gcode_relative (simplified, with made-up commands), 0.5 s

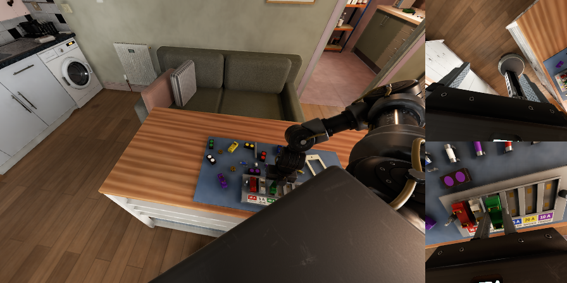R 258 -427 77, 0 0 -100, -62 -79 0, 25. L 464 432 568, 0 0 -100, 0 -100 0, 110. Base. Head -29 50. Camera 119 -37 742, 57 -31 -76, -48 -88 0

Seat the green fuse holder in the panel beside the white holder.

T1 G91 G1 X0.2 Y-0.1 Z-21.4 A0.0 B0.0 C0.0 S0.1
